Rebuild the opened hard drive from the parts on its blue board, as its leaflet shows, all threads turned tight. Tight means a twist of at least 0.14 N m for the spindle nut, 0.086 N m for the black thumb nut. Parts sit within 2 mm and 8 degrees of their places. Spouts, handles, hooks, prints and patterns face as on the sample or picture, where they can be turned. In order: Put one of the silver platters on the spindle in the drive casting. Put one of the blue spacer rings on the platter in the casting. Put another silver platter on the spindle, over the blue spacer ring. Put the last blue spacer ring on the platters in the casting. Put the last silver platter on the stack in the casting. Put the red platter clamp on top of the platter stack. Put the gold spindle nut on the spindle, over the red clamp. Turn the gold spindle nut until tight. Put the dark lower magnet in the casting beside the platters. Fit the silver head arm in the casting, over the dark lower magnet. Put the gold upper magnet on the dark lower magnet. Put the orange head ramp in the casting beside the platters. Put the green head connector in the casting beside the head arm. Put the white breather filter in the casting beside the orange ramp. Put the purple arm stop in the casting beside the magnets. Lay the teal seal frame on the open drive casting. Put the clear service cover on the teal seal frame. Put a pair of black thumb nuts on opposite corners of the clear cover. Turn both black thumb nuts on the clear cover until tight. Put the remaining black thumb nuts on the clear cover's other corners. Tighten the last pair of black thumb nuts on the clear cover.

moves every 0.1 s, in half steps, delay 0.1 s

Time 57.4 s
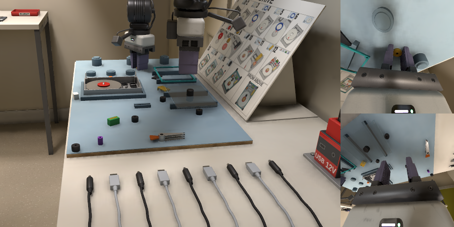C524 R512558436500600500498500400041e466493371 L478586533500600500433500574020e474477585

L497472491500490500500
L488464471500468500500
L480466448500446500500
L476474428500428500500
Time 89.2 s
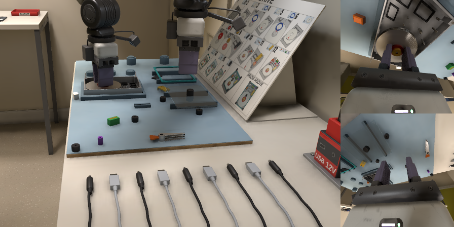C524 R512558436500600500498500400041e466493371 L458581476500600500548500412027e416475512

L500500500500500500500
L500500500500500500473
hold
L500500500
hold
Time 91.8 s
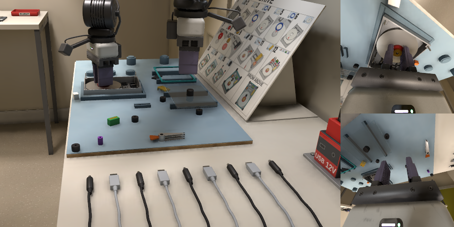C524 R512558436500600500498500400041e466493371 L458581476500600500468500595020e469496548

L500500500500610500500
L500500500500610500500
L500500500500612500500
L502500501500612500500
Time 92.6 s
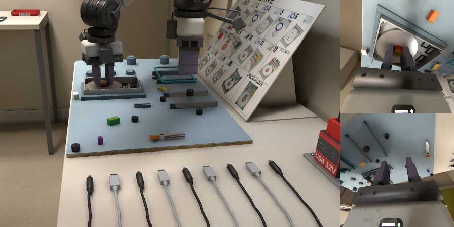C524 R512558436500600500498500400041e466493371 L458581476500600500597500526021e499497537

L501500498502566501500
L501500498500526500500
hold
hold
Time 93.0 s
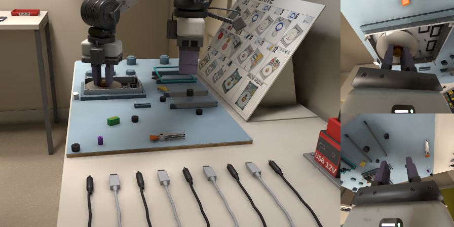C524 R512558436500600500498500400041e466493371 L458581476500600500599500486021e504497533

L500500500500502500510
L500500500500500500507
hold
hold
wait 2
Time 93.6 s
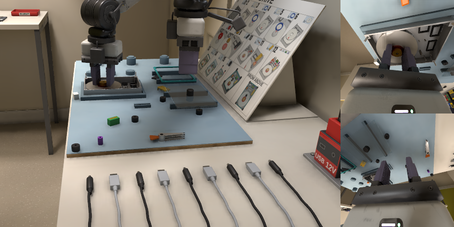C524 R512558436500600500498500400041e466493371 L458581476500600500599500486028e504497533

L500496500
L503486503
L508474509500498500500
L524468530500490500500
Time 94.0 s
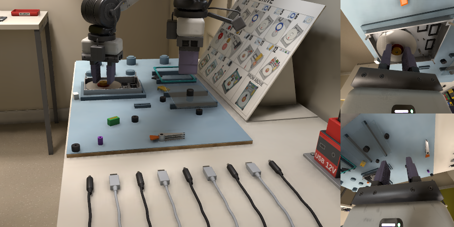C524 R512558436500600500498500400041e466493371 L459578477500600500599500486028e505496534

L544468553500482500500
L563478574500476500500
L569488582500472500500
L570500584500472500500
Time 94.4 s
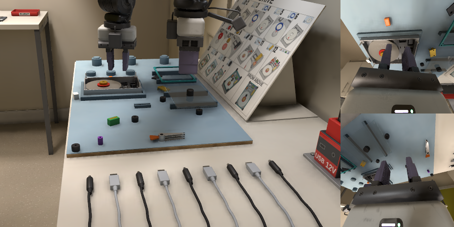C524 R512558436500600500498500400041e466493371 L471573491500600500600500503028e512490551

L567510581500474500500
L557524568500478500500
L540532548500484500500
L520530525500490500500
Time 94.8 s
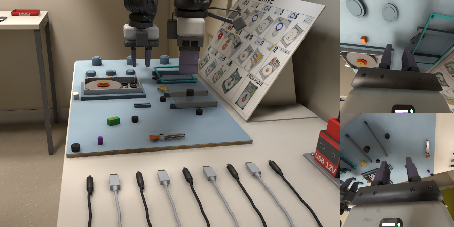C524 R512558436500600500498500400041e466493371 L483577505500600500598500519028e515483563

L507522511
L501512502
hold
hold
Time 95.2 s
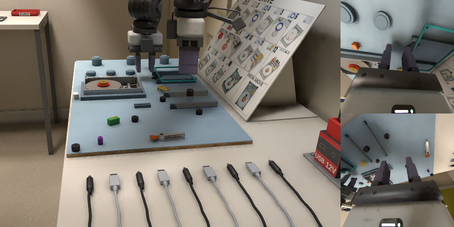C524 R512558436500600500498500400041e466493371 L484580507500600500598500521028e515484563

L500500500
L500502500500500500518
L500510500
L500516500
L500520500
L502520501
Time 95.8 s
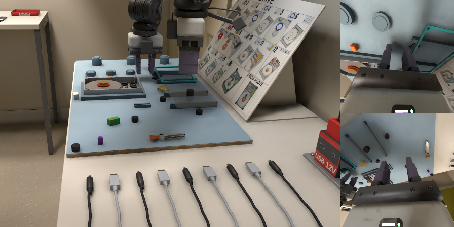C524 R512558436500600500498500400041e466493371 L484583507500600500598500521034e514485562

L501516498
L501510498
L496506499
L492502498
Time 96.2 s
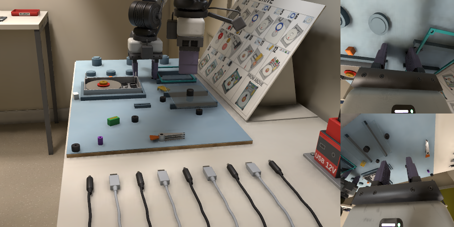C524 R512558436500600500498500400041e466493371 L484586506500600500598500521046e513485561

L483502493
L472502487
L469502484
L470502482
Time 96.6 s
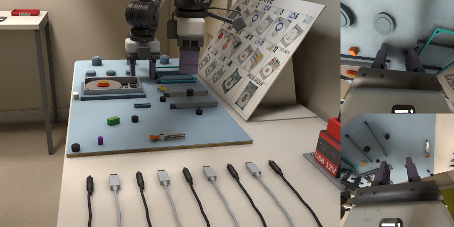C524 R512558436500600500498500400041e466493371 L481586505500600500598500521046e511487559

L470502482
L479500487
L489492496
L498482499500496500500
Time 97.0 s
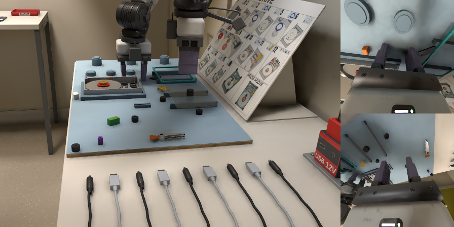C524 R512558436500600500498500400041e466493371 L476586502500600500598500521046e509489557

L506480506500472500500
L515482513500444500500
L517486520500422500500
L521490521500412500500
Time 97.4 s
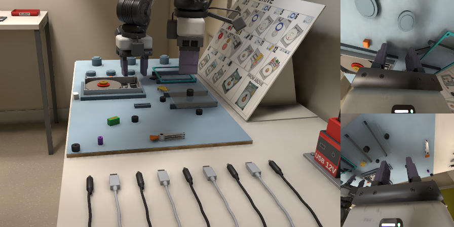C524 R512558436500600500498500400041e466493371 L477582504500600500588500547046e504487565

L519494518500418500500
L517498513501434498500
L508500507501462498500
L503500503500486500500
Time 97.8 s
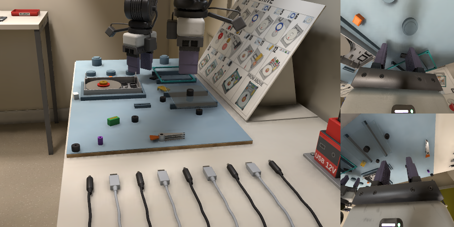C524 R512558436500600500498500400041e466493371 L481581507500600500550500586046e497485570

L502500501
hold
L500500500500500500485
L502498499500488500500
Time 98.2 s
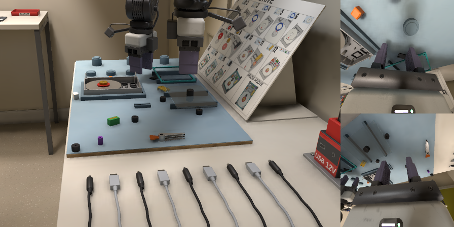C524 R512558436500600500498500400041e466493371 L481581507500600500548500588046e497485571

L507498498500474500500
L509496497500456500500
L512496495500438500500
L514496494500426500500
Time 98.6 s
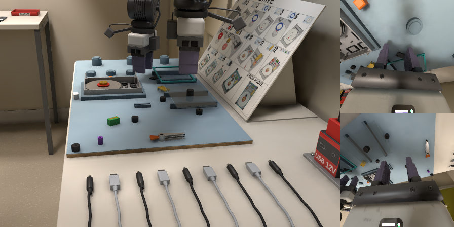C524 R512558436500600500498500400041e466493371 L483580507500600500525500597031e493485572

L516496495500422500500
L514500496500430500500
L511504497501444498500
L507506498501464498500
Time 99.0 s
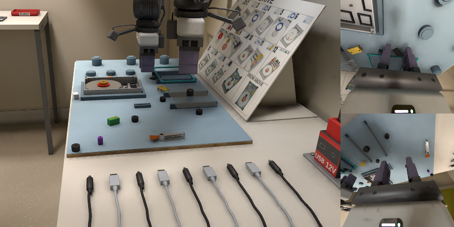C524 R512558436500600500498500400041e466493371 L486580506500600500472500596031e486486572

L504506499500480500500
L502504499
hold
hold
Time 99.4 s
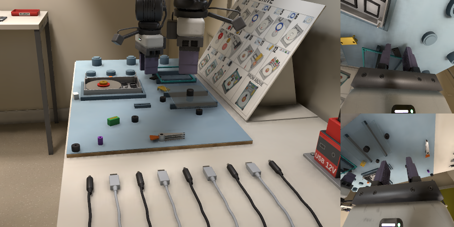C524 R512558436500600500498500400041e466493371 L487581506500600500459500591031e484486572

hold
L499506502500508500500
L499514504500514500500
L499520504500510500500
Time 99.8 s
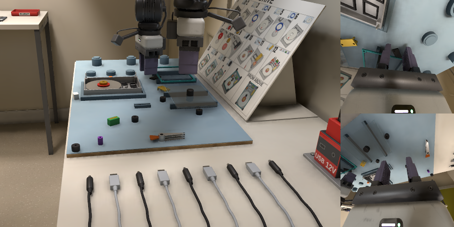C524 R512558436500600500498500400041e466493371 L487582506500600500464500593031e485487571

L499520502
L500518500
L500514500
hold
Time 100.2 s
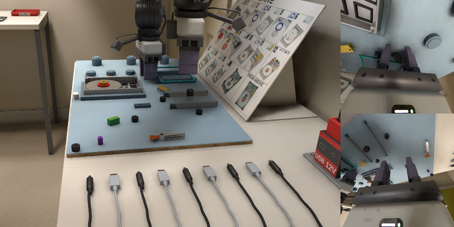C524 R512558436500600500498500400041e466493371 L487586506500600500466500594031e485488569

hold
hold
L500500500500500500469
hold
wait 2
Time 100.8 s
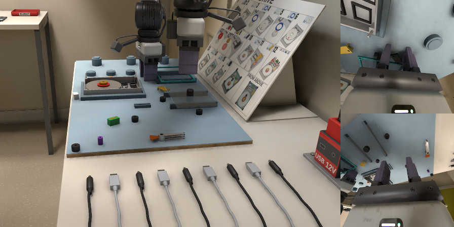C524 R512558436500600500498500400041e466493371 L487586506500600500466500594029e485488569

hold
hold
hold
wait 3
L494500500
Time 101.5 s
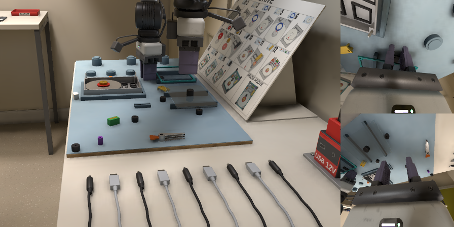C524 R512558436500600500498500400041e466493371 L487586506500600500466500594017e485488569

L484498497500502500500
L470498495500508500500
L461500492500514500500
L452500492500520500500
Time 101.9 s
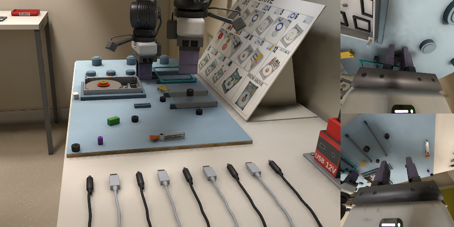C524 R512558436500600500498500400041e466493371 L481586505500600500471500596017e483488569

L446500492500522500500
L452500492500518500500
L464500495500514500500
L478500497500510500500
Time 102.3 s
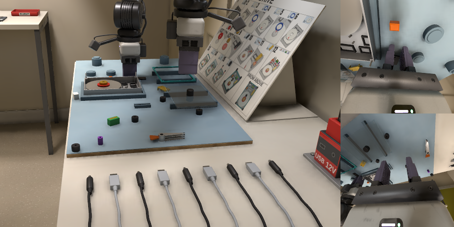C524 R512558436500600500498500400041e466493371 L471586504500600500484500599017e480489567

L486502498500506500500
L492502498
hold
L500500500
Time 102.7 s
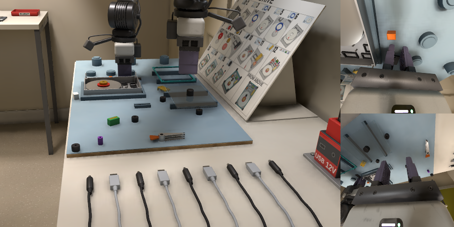C524 R512558436500600500498500400041e466493371 L469586503500600500487500599017e479489567

hold
L500500500500500500529
hold
hold
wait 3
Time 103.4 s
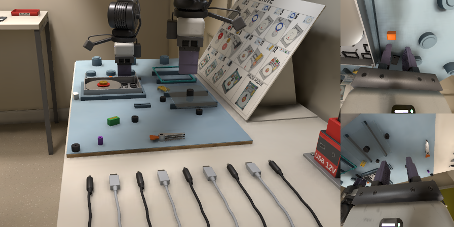C524 R512558436500600500498500400041e466493371 L469586503500600500487500599037e479489567

hold
hold
L502498501
L502488501500494500500
L503478503500486500500
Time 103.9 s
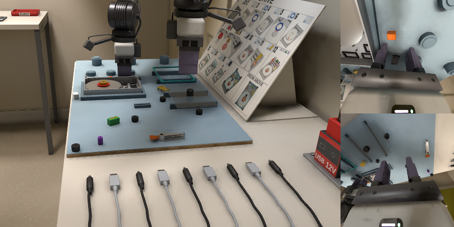C524 R512558436500600500498500400041e466493371 L469586503500600500486500599046e479489567

L505474504500464500500
L508478507500440500500
L510484507500422500500
L512488510500414500500
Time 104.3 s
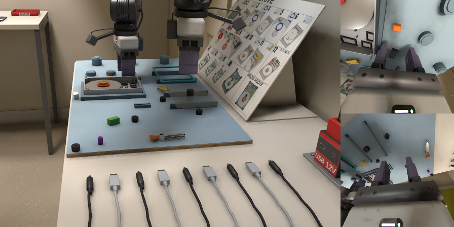C524 R512558436500600500498500400041e466493371 L471581504500600500455500589046e473487571

L514492509500412500500
L514494509500414500500
L514498509500414500500
L512500508500414500500
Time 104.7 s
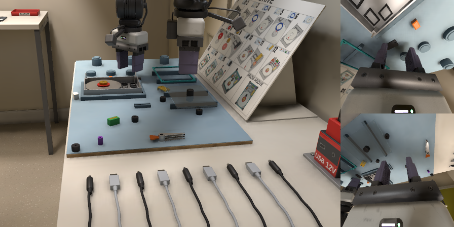C524 R512558436500600500498500400041e466493371 L474579506500600500410500544046e463485572

L511502505501426498500
L509506505501442498500
L507508504500462500500
L505506504500478500500
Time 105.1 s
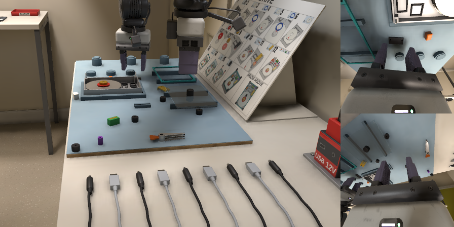C524 R512558436500600500498500400041e466493371 L476580508500600500400500494046e456484570

L501504502500490500500
hold
hold
hold
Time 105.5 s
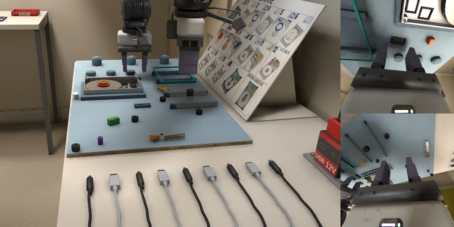C524 R512558436500600500498500400041e466493371 L476581508500600500401500487046e456484569

L502516499500502500500
L502528499500504500500
L501526498
L498518499
